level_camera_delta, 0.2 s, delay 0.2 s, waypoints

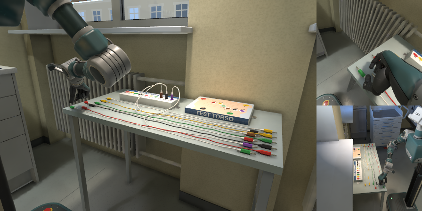R -408 304 932, -28 96 2, 9 0 100, 10, tips 17 30 106, 17 65 108, 7 44 74, -10 40 66, -21 39 60. Base. Camera 338, 0 32 95, 100 -1 0

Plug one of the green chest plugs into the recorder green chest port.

R489518498501499504501t499500500i500500500m500500500r500500499l500500500 B500500500
